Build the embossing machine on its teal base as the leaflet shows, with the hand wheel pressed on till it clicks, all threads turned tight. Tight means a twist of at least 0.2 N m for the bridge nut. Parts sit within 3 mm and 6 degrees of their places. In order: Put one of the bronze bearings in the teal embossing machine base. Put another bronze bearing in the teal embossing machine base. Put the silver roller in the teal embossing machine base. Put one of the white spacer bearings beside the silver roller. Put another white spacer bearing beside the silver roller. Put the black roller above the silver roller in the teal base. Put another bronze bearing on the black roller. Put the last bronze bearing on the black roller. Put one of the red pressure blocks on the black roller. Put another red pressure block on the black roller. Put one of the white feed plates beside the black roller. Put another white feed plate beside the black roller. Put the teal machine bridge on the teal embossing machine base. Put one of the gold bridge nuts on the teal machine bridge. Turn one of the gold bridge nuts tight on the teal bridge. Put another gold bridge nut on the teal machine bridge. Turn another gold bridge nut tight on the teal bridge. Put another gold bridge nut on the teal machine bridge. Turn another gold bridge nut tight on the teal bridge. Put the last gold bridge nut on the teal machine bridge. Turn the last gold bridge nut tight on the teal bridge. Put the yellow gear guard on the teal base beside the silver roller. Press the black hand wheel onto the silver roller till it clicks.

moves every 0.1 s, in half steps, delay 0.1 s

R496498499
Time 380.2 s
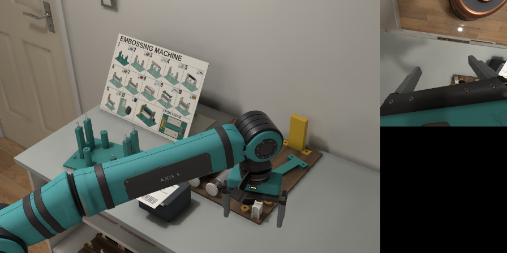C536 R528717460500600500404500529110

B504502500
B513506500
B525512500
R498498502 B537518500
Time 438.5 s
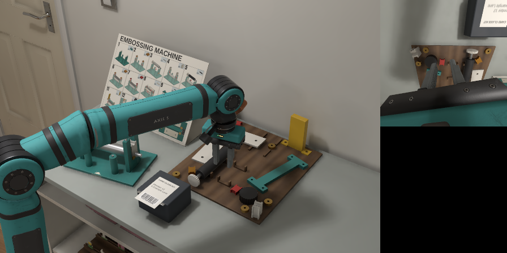C536 R520742535500600501409500541030

R598574438
R581584448
R560586460
R536574475498500500500
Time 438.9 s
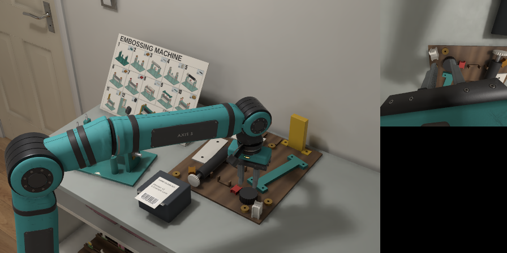C536 R534753526500600501409499540030

R518554485
R506530493
R500514498
hold
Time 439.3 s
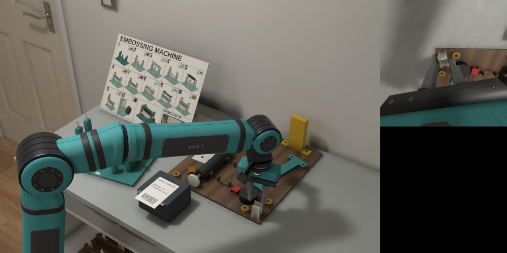C536 R539763523500600500409500540030

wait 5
R496496499
hold
hold
R498504500
R498512500
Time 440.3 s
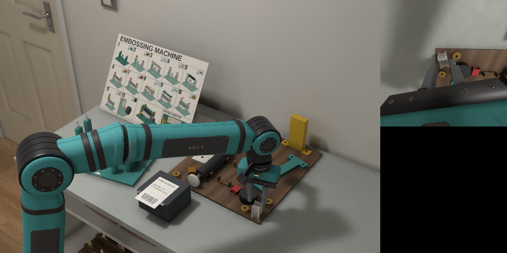C536 R539764523500600500409500540030

R498520500
R498524500
R498524500
R498522500
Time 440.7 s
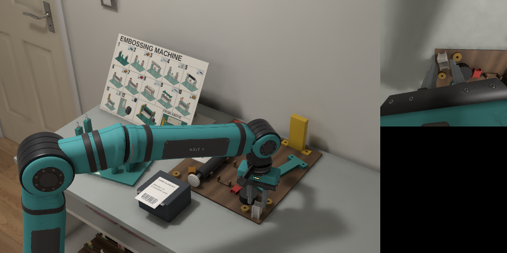C536 R539767524500600500409500540030

R498518498
R498512498
hold
hold
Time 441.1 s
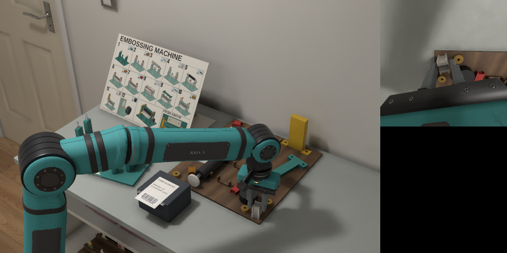C536 R540770524500600500409500540030

hold
hold
R496498499500500500470
hold
hold
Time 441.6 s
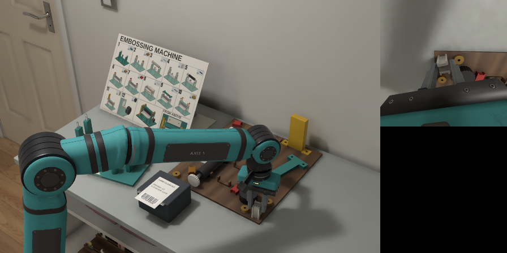C536 R539771524500600500409500540022

hold
R498490500
R498478500
R493456503
R482430506
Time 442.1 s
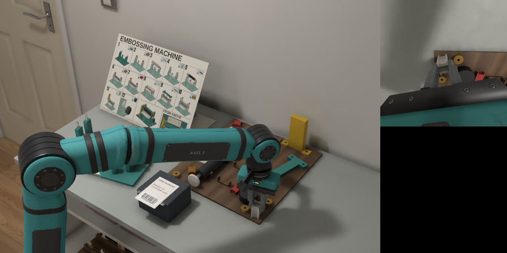C536 R539770524500600500409500540022

R463410518
R437402533
R416406547
R400414556
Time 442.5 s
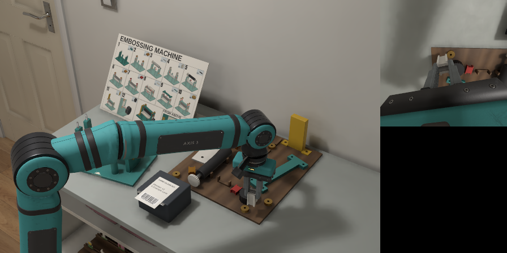C536 R533756527500600500409500540022

R388428559
R384438562
R379446565
R379452567
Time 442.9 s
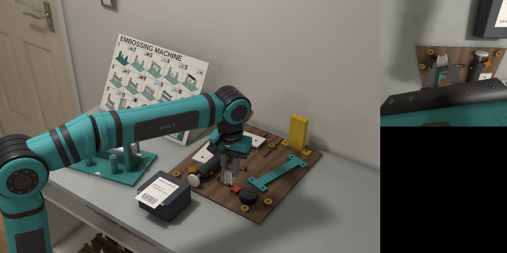C536 R516744537500600500409500540022

R376456569502502500500
R374462568
R374466568
R372470568
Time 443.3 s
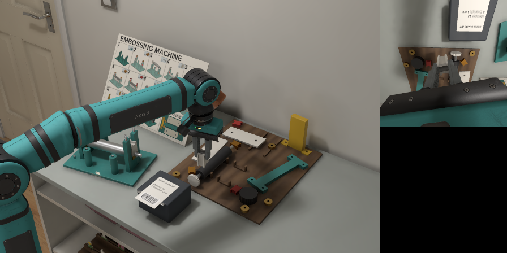C536 R496738548501600500409501541022

R372472570
R372474570
R372478570
R372480570
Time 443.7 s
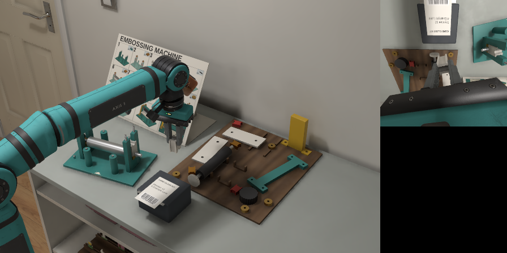C536 R476733560501600500409501541022

R371482572
R371484572
R373488572
R371490572
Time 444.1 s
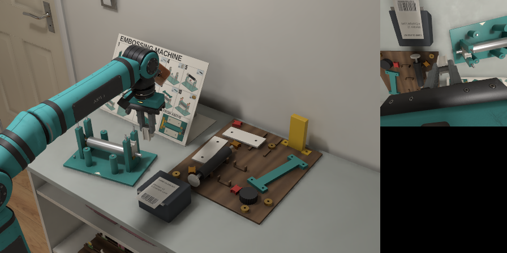C536 R455731572501600500409501541022

R371492572
R371494572
R371498572
R371502572
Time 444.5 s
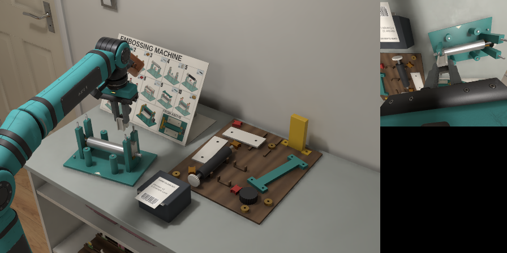C536 R434730583501600500409501541022

R372506570
R374512570
R385518565
R404526554
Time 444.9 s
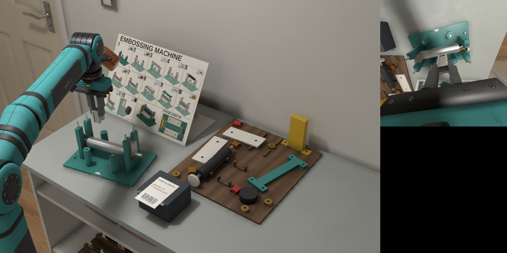C536 R414731595501600500409501541022

R430534540
R460536522
R482530508
R496518501500502500500
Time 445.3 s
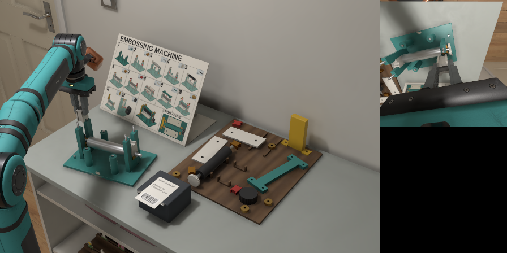C536 R403735601500600500409500541022

hold
hold
hold
hold
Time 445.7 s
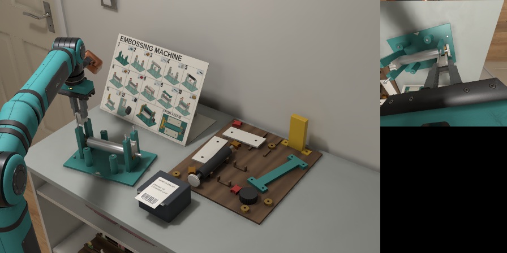C536 R403738601500600500409500542022

hold
hold
R503498497
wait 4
R498500498
R499502496
R499506496
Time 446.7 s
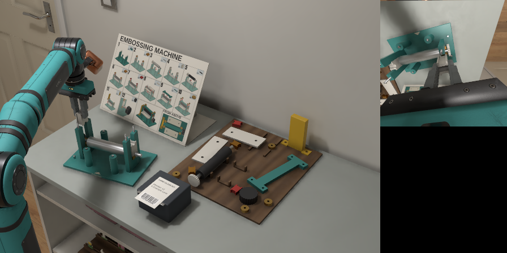C536 R403738601500600500409500542022

R501508496
hold
R500502498
hold
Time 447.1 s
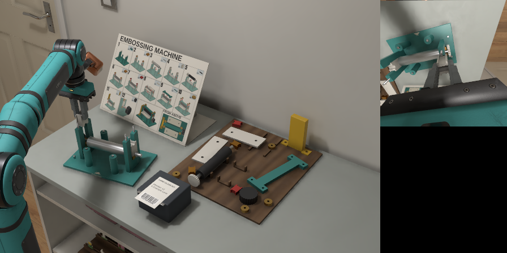C536 R403740601500600500409500542022

hold
R500504498
R498510498
R498522498
R500532498
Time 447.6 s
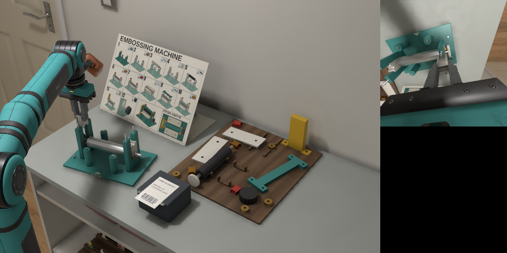C536 R403741601500600500409500542022

R500554498
R500570498
R500570498
R500554498502500500500
